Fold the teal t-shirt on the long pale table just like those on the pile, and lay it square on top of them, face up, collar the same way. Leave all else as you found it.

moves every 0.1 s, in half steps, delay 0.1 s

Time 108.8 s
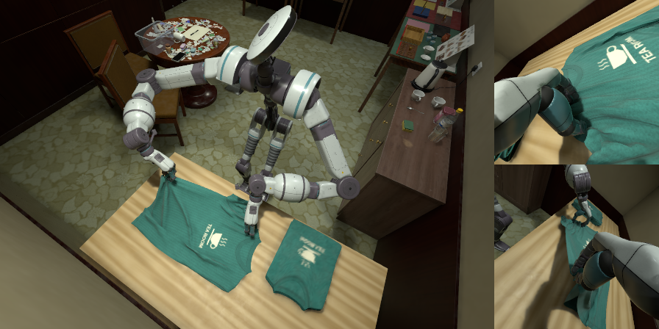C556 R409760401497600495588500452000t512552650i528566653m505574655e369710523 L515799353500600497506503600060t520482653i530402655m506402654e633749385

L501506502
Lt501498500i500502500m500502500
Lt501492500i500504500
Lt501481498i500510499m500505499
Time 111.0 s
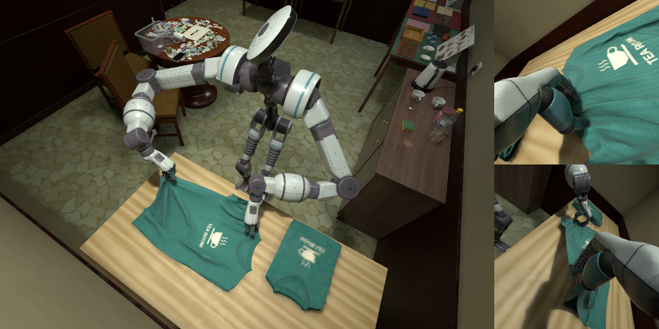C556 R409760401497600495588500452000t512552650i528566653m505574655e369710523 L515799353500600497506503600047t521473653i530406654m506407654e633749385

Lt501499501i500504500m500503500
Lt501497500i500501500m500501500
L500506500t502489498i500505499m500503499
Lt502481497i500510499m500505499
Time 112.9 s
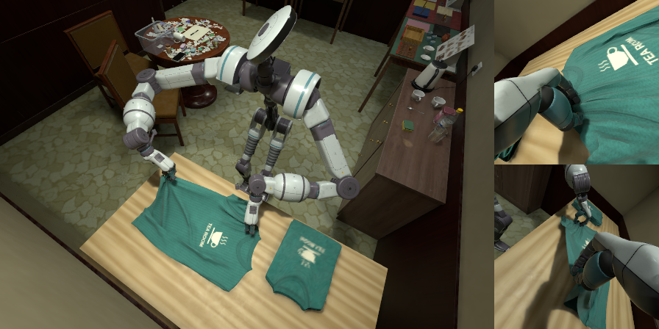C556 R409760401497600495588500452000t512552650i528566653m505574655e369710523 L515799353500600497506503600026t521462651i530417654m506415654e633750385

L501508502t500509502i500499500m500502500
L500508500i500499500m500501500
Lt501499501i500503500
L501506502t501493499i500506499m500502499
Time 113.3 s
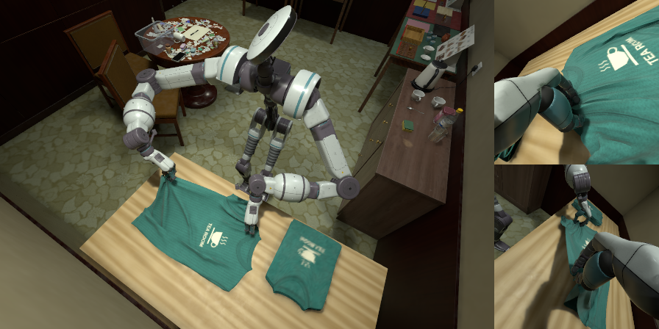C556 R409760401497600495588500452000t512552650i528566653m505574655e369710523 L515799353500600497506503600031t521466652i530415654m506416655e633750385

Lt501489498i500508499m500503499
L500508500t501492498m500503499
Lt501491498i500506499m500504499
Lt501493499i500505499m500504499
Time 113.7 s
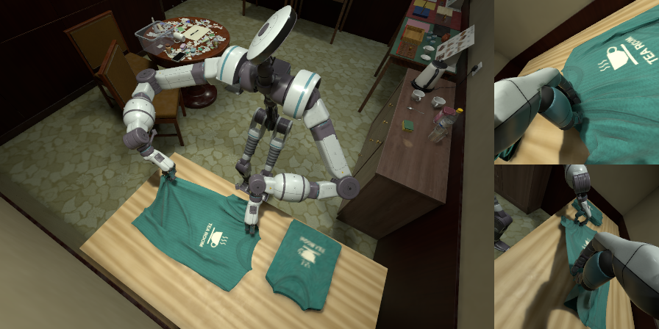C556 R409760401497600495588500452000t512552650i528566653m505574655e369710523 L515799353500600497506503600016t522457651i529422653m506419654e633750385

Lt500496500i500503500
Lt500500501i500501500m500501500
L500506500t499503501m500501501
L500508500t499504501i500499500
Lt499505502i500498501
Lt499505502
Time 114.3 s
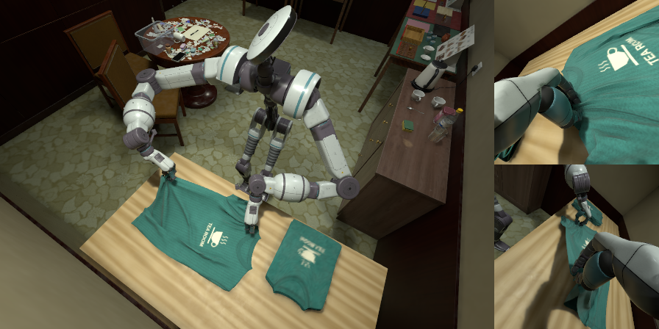C556 R409760401497600495588500452000t512552650i528566653m505574655e369710523 L515799353500600496506504600011t522454651i529424653m506422654e633750385

Lt499505502
L501508502t500507502i500498501m500499501
Lt499506502i500497501
Lt499507502i500499501m500501501
L501506502t499504502i500501501m500503500
Lt500502501i500501500m500501500
L500508500t501492498i500507498m500504498
Lt501485495i500511496m500506497
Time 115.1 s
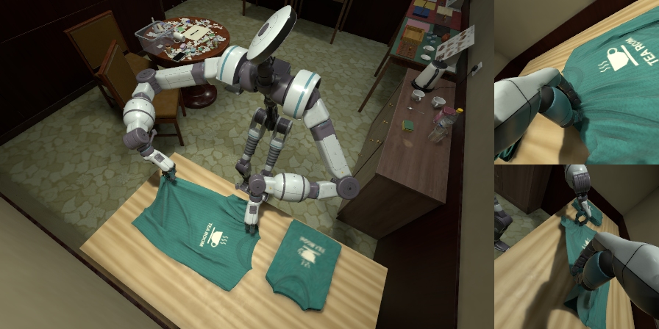C556 R409760401497600495588500452000t512552650i528566653m505574655e369710523 L515799353500600497506503600012t522456653i529424655m506423655e633750385

Lt502481493i500513495m500508497
Lt502482494i500512496
Lt503475490i500516494m500508497
Lt504470486i499520492m500510496
Lt504469485i499521491m501511495
Lt504469485i499522491
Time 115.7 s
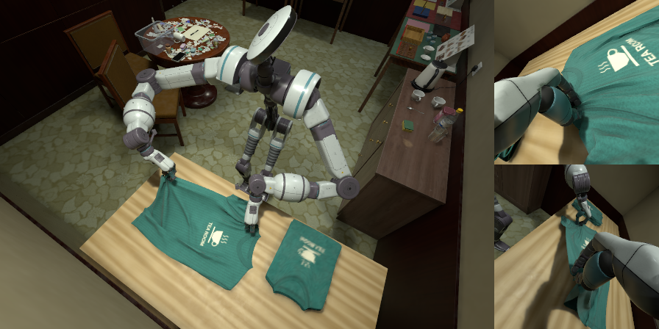C556 R409760401497600495588500452000t512552650i528566653m505574655e369710523 L515799353500600497506503600002t522450651i529428653m506427653e633750385

Lm501511496
L502508499t505469485
Lt505468484i502523490
Lm500511495
hold
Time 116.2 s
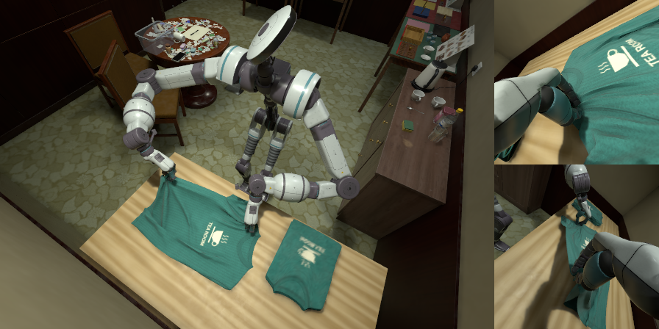C556 R409760401497600495588500452000t512552650i528566653m505574655e369710523 L515799353500600496506504600002t522450651i531429654m506428654e633750385

hold
Lt503467484
hold
L498506501
R499498498 L497502499500502500500m500512495
R497496499 L496496501
R498494501 L494490499498502501500
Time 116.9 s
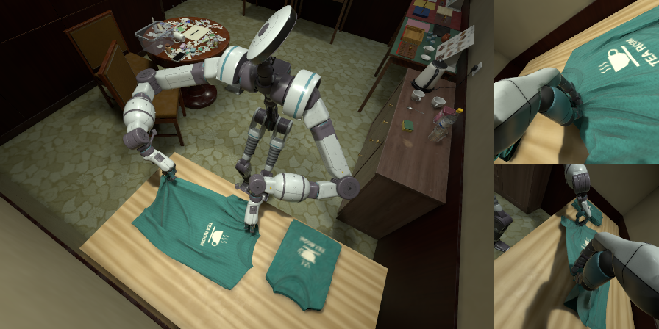C556 R409760401497600495588500452000t512552650i528566653m505574655e369710523 L515799353500600496506504600001t523450651i533429654m506428654e633750385

R498492501498500501500 L494484499498502501500i495523490
R498492501 L493482497
R498490501 L493478497498504501500t504467484
R498490501 L493478497
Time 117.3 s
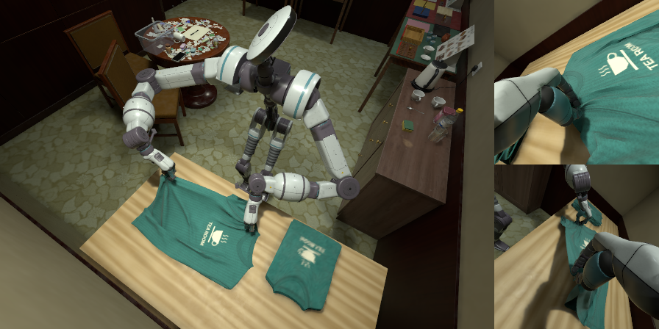C556 R409758401497600494588500452000t512552650i528566653m505574655e369710523 L514797352499600495507505600000t519450651i524429653m505430653e632749385

R498488501498500501500 L493474497498504501500t507466484
R497486502 L491472497498504501500
R497484502498502501500 L491466497497504502500
R497482502498502501500 L491464497497504502500
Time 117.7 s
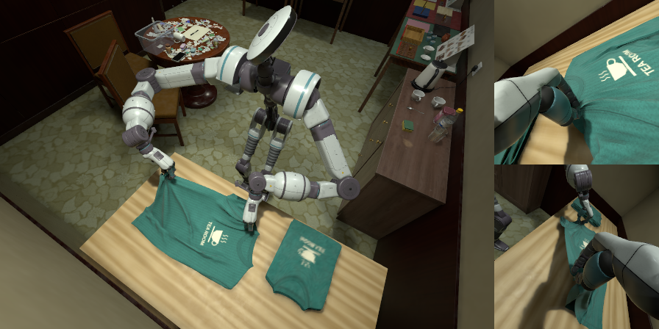C556 R409756401496600493588500452000t512552650i528566653m505574655e369709524 L512792352498600494510506599000t519450651i524429654m505430653e632748384

R498480501 L491464497497506502500e500484486
R498476501498500501500 L492462496498506501500i505525490m502511495
R497474502498500501500 L492458496498506501500
R497470502497500502500 L492454496497506502500i501525489
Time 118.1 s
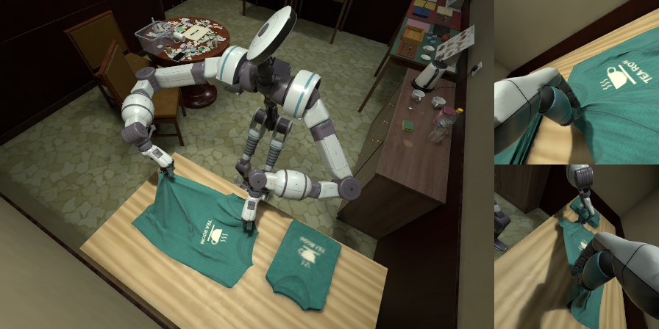C556 R409752401496600492587500452000t512552650i528566653m505574655e369708524 L510784351497600492513508599000t521450652i528428654m505430653e632746381

R497468502 L492452496497506502500t504467484i493521490
R497464502497500502500 L494450495497506502500i491517492m500512495
R495462503497502502500 L494450495497506502500
R495458503497502502500 L494450495496506501500t506467484i492518491e500478486
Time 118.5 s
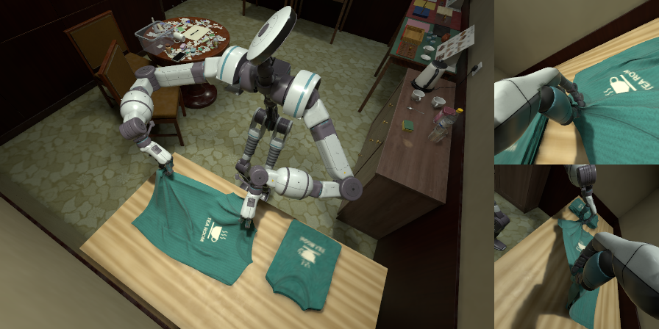C556 R408746402495599490588500452000t512552650i528566653m505574655e368706525 L509775350495599490517510598000t520448651i537435653m506430654e631743379

R495456503497500502500 L494450495496504501500i494520491e499476484
R492454503495500503500 L494450495497504502500
R492454503 L493448493497506502500t507466484m502513494
R492450503497500502500 L494446492496506501500t507465483i491515492
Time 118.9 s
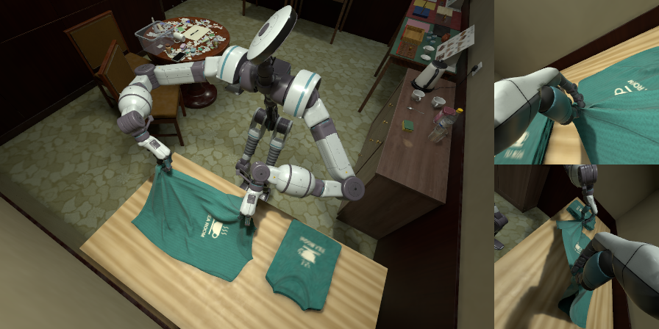C556 R408738402493599488588500452000t512553650i528566653m505574655e368703526 L508765349494599488520513597000t519448652i538438652m505430654e631739376

R492446503497500502500e496478505 L494444492494506502500i491514493m501513494
R491446504495502503500i501478489 L493442490i492515492m500514493
R491444504495502503500m501483492 L493438490494504502500t510464483i496518491
R491446504t513531486 L493436490494506502500i498520490
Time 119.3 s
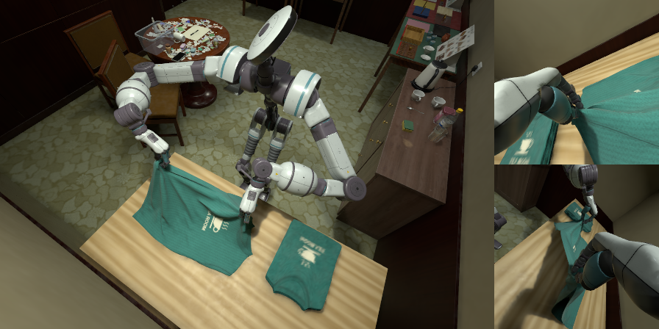C556 R408728402492599485588500452000t512553650i528567654m505575656e367700526 L508756349492599486524515596000t515449652i530437653m505431655e630736374

R488446503497502502500i501477489 L493436493494506502500
R488446503495502503500 L493434490494506502500t513459481m502511494e496470481
R486446505495502503500i501476489 L494432492494506502500t512457480
R486444505495502503500m502481491 L494426492492506503500
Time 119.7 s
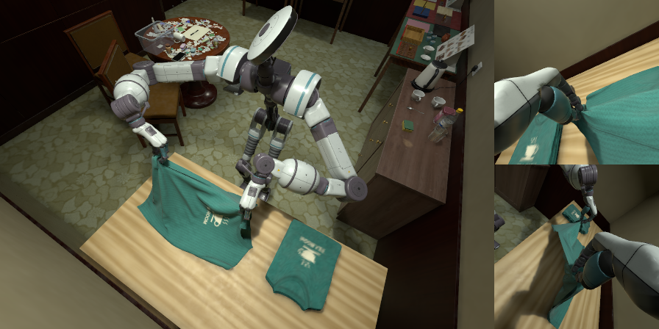C556 R408718402491598483588500452000t512555650i528569654m505576656e367697525 L507748348491598484528517594000t515455654i530443651m506437652e630733372

R487446506495502503500i501474488e498476501 L493422493492506503500t512452478i498513493m500508496
R486444505495502503500t513529486m501480491 L492418491494506502500
R485444506495502503500 L492414488494504502500t512445477
R485446506495502503500 L494448502499506498500t510459480
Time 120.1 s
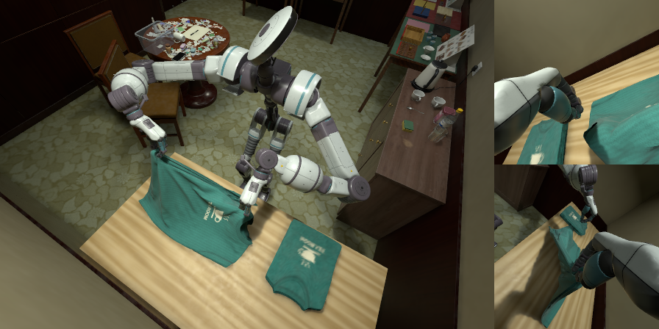C556 R408708403490598481588500452000t513556650i528570655m506577657e367694525 L507735347489597480531522592000t516451653i530447649m506440650e629727369

R485440506 L497454502497506499500m501507498
R486450505495502503500t513529486i501472487m502479490 L498464501
L498484504
R495512503500500500500 L495510503
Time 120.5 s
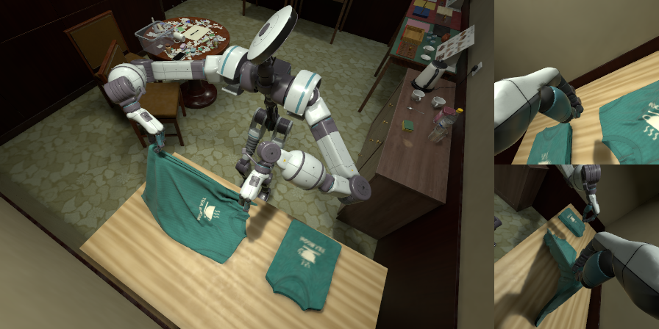C556 R408700403489597479588500453000t514557649i529572656m505578658e366692523 L507725347489597480535523591000t516450653i530447649m507439651e628724367

R493514505 Li499510494
Rm500477489 Lt509460480m499506497
Lt509461480i500510494
Lt509461480i502510494
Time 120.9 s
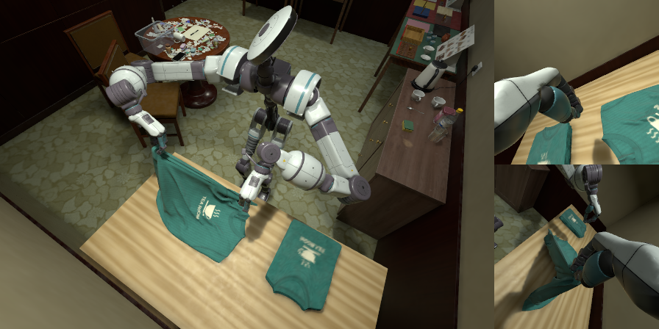C556 R409703403490598480589499454000t516558649i532572656m507578658e366693523 L506727347489597480535523591000t515450653i529446649m507439651e628725367

L498500501t508468485i503506497m500503500
Lt507475489i505501499m500500501
Lt506483493i505497501m500497502
Lt503494497i501492504m500497502
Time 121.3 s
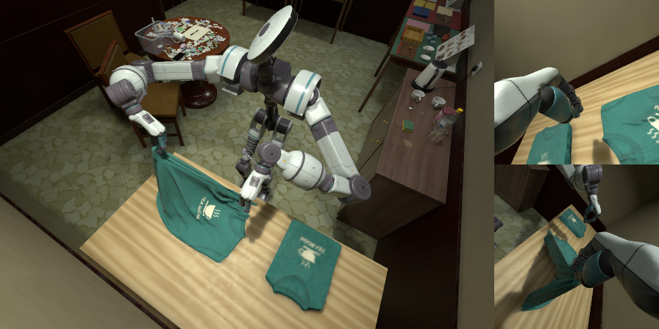C556 R409703403490598480589499454000t516558649i532572656m506578658e366693523 L507727347489597480535523591000t516447652i532446649m504437652e628725367

Lt501504501i500489505m500497502
Lt501506502
Li501493502m499498501
R492496503 L499502503t501509502i501493502m500494501
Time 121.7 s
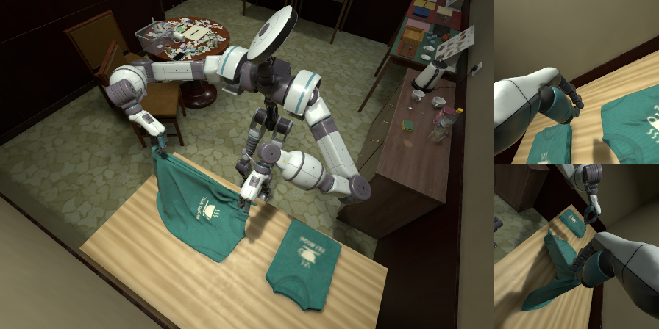C556 R409703403490598480589499454000t516558649i532572656m506578658e366693523 L507727347489597480535523591000t518446651i533435654m504432655e628725367

R501508502501504502500 L501508502502498499500t501522502i501481502m500481501
R508518502 L504514502t501532501i499472501m500477500
R511522502503504501500 L504518502502500499500t501529500i498476499m501475499
R511524502i497471487 L508524502502500499500t501517499i498484498
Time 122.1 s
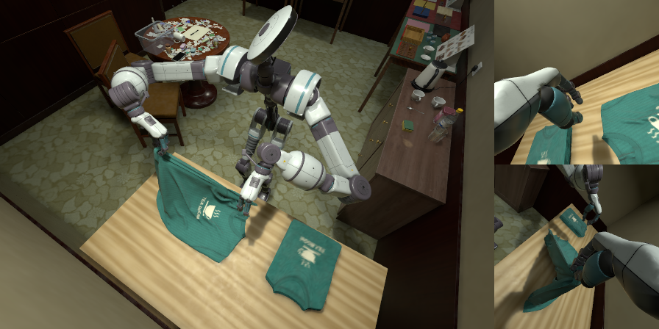C556 R411706403490598481588500453000t516558649i532571656m506577658e367694522 L507728347489597480534522591030t519467654i534416656m504416656e629725368

R508524502502504499500 L511528502503500498500i498493499
R507524503502504499500 L514532503503498498500t501502500m501498500
R504524502i499470486 L515536504505498497500t501500500i499500500
R501526502503502501500t511528486 L518540505m501501500
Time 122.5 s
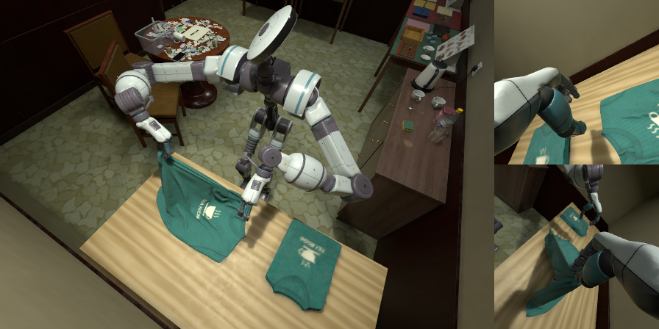C556 R414712403491598484587500451000t515558649i530571656m505577657e367696523 L510734347490598482534520592063t520483653i531401655m505400655e632726370

R497528502e500500507 L521542505506500498500t501499500i499501500
R497532502502502499500 L522542507506500498500e532496519
R498532504502502499500 L520540508505498497500m500501500e527496515
R498534504 L518540509503498498500
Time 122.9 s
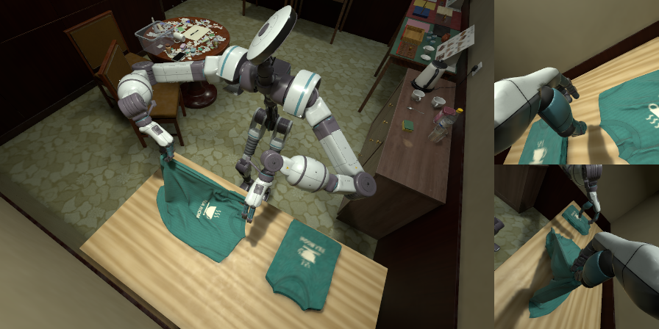C556 R415719403491599485587501450000t515558650i530571656m505576657e367697524 L514742348492599486534516593061t521483653i530401654m506401655e638727374

R497536502503500498500 L518542509505498497500
R497536502 L520540508506500498500
R498534501503500498500 L520538511506500498500
R498530501 L520538511505498497500
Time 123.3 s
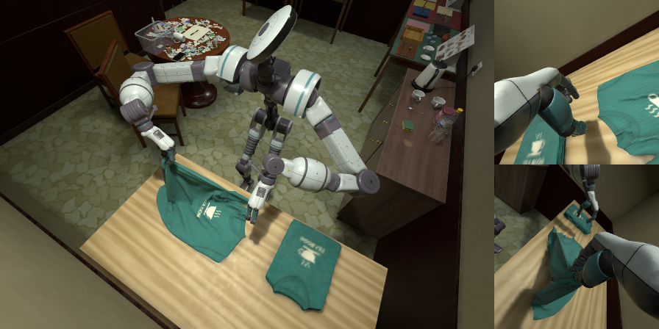C556 R415726404493599488587500450000t515558650i530571656m505576657e367699525 L518751350494599489533512594061t521483653i530402654m506402655e643727378

R498524501503500501500 L519538514505498497500
R498518501503500501500 L517538515
R497512499503500498500 L517536515503500498500
L518536516503500498500
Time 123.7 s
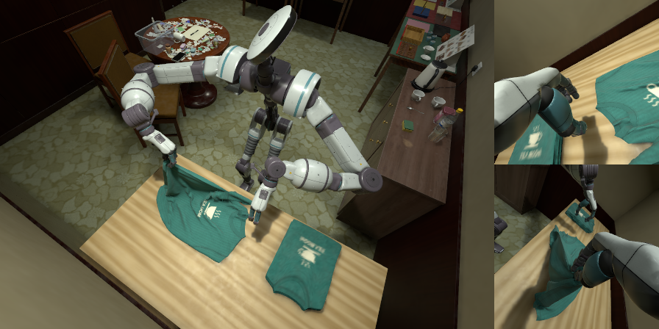C556 R415731404493599489587501450000t515558650i530571656m505576657e368701525 L522758353496600492533509594061t521483653i530402654m506402655e647727381

L521536517503500498500
L521536520503500498500
L521536520e525490515
L521534520503500498500
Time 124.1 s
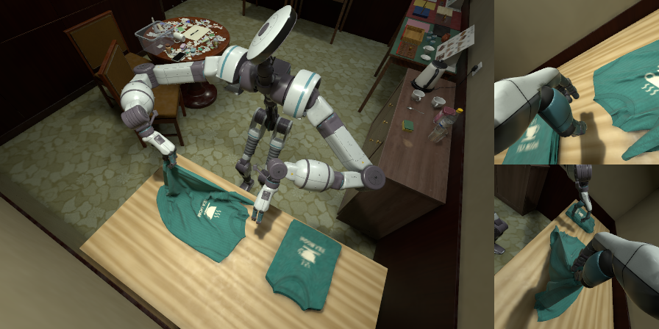C556 R415732404494599490587500450000t515558650i530571656m505576657e368701525 L526766356497600494533506594061t521483653i530402654m506402655e652727385

L522534521
L520534525504500499500
L522534526
L522532526503500498500
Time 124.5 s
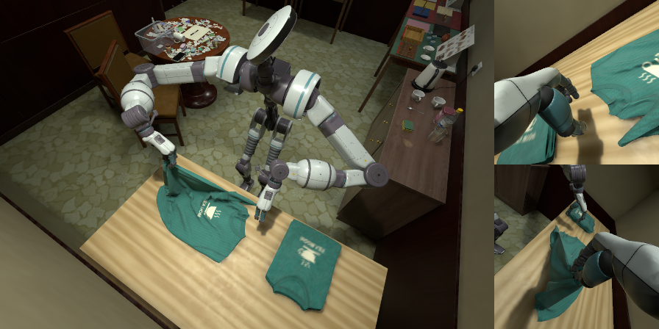C556 R415732404494599490587500450000t515558650i530571656m505576657e368702525 L530773361498600496533504594061t521483653i530402654m506402655e656725388

L521530527503500498500
L519528524503500498500
L517524522
L514520520502500499500
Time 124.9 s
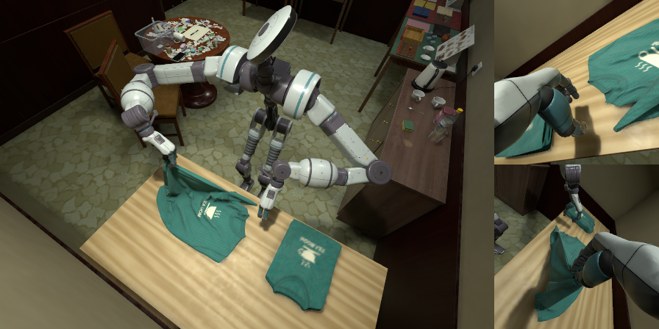C556 R415732404494599490587500450000t515558650i530571656m505576657e368702525 L534779366499600498533502595061t521483653i530402654m506402655e660724391

L511516519502500499500
L509514513
L507510510
hold
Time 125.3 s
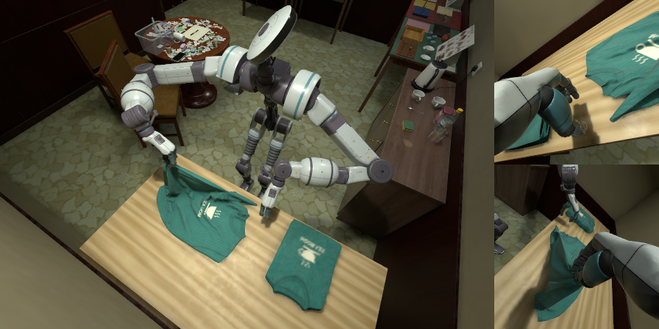C556 R415732404494599490587500450000t515558650i530571656m505576657e368702525 L537783370500600499533501595061t521483653i530402654m506402655e662724393

hold
L500500500
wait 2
L495500503502498499500t500497500i500503500m500503500
L487500509502494499500t500495500i500505500m500505500
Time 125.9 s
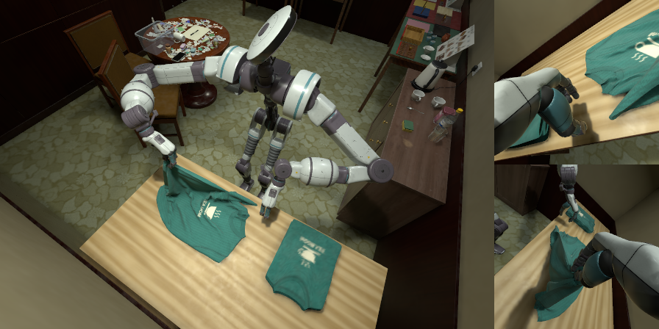C556 R415732404494599490587500450000t515558650i530571656m505576657e368701525 L537784370500600500533500595061t521483653i530402654m506402655e662723393

L476502514500490500500
L469502519500488500500t501492499i500505499m500503499
L466506521500484500500t500500501i500501500m500501500e448560487
L464508522500482500500t500499500i500502500m500501500
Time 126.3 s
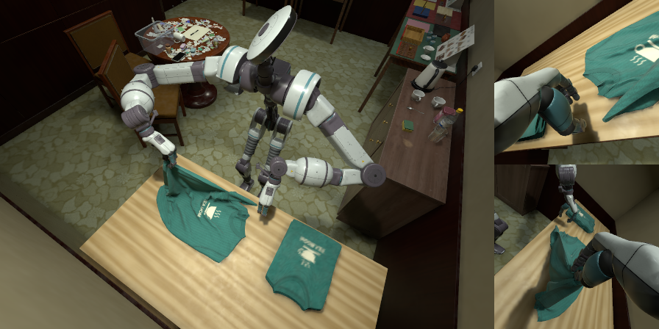C556 R415732404494599490587500450000t515558650i530571656m505576657e368702525 L533784373500600500526500597048t522476652i530408654m506407654e657731392

L463512523500482500500t500502501i500499501m500500501
L464512522500482500500
L466514521499482498500
L467514520499484498500
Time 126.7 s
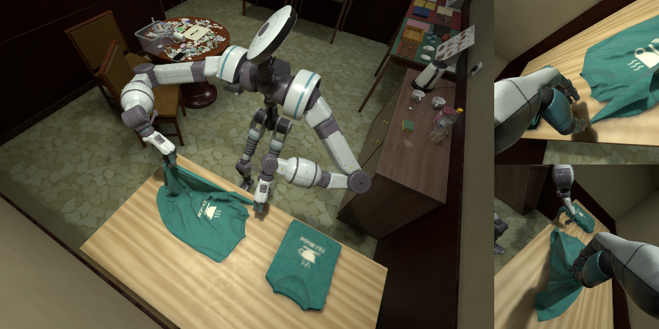C556 R415732404494599490587500450000t515558650i530571656m505576657e368701525 L525786377499600501513500599050t521477653i530407655m506407655e646744391

L466518521499486498500
L467522520500488500500
L470528520502490499500e455538504
L475532517500492500500e465530505
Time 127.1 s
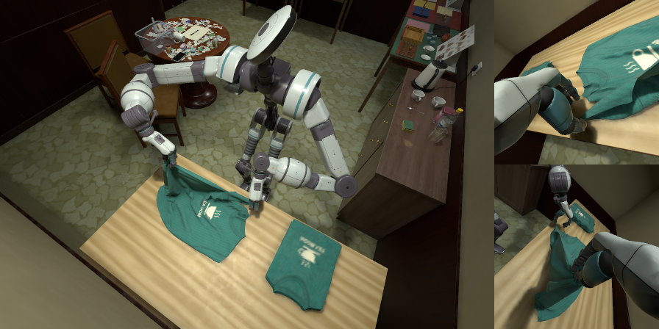C556 R415732404494599490587500450000t515558650i530571656m505576657e368701525 L519790381499600501504500600050t521477653i530407655m506407655e634755391

L482532510
L492534506500498500500
L498526501
L501520502
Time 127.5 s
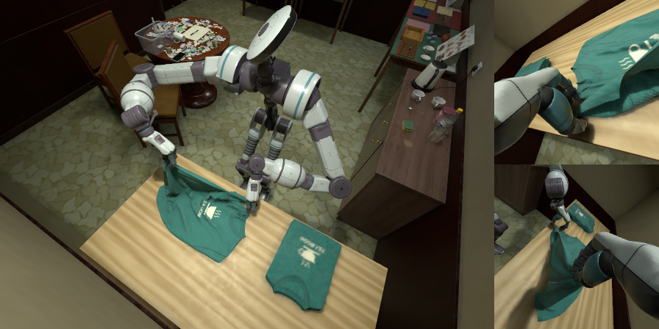C556 R415732404494599490587500450000t515558650i530571656m505576657e368701525 L516796383500600501501499600050t521477653i530407655m506407655e629760393

L500510500
hold
hold
L500500500
hold
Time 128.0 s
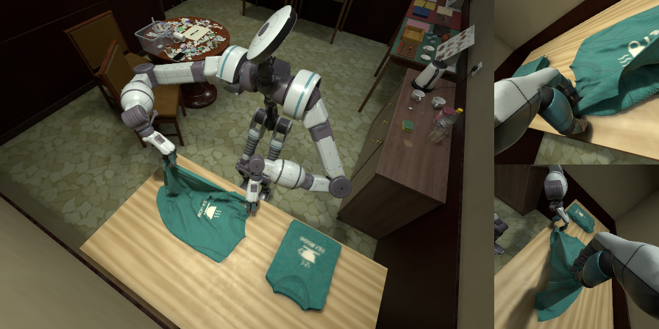C556 R415732404494599490587500450000t515558650i530571656m505576657e368701525 L516798383499600501501499600050t521477653i530407655m506407655e630760394

hold
L500502500
hold
L500504500
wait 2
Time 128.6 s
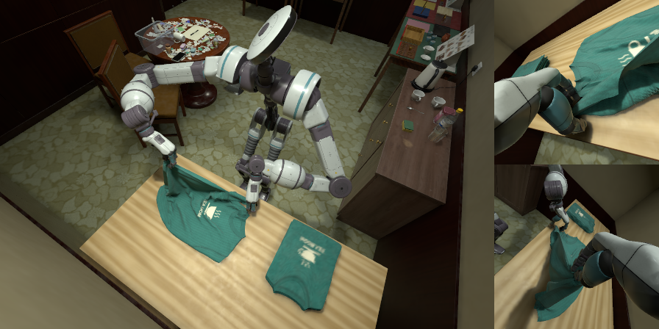C556 R415732404494599490587500450000t515558650i530571656m505576657e368701525 L516799383499600501501499600050t521477653i530407655m506407655e630760394

L500502500t500497499i500502499m500502499
Lt500494499i500505499m500503499
L500504500t500497500i500504500m500504500
Lt500496500i500502500m500502500
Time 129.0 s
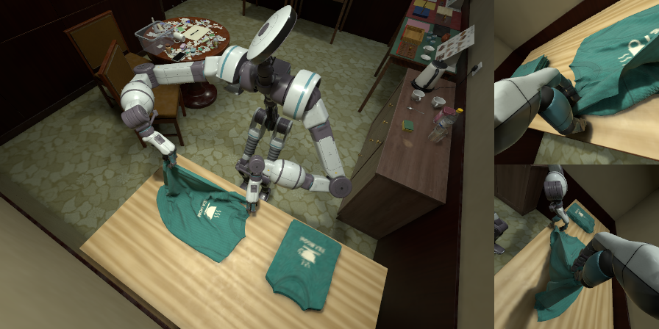C556 R415732404494599490587500450000t515558650i530571656m505576657e368701525 L516799383499600501501499600046t522475653i530409654m506409654e630761394

Lt501487498i500508499m500505499
R500500500 Lt501483497i499510498m500506498
Lt502477495i499515497m500508498
Lt501486497m500507499
